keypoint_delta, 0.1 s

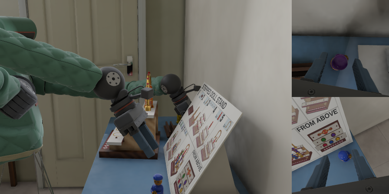R 13 302 708, 54 83 -13, -24 0 -97, 44. L 217 386 1156, 55 83 -11, -21 0 -98, 50. Camera 468, 0 22 98, 100 1 0

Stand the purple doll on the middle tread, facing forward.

R500500500 L500500500506500531493500471
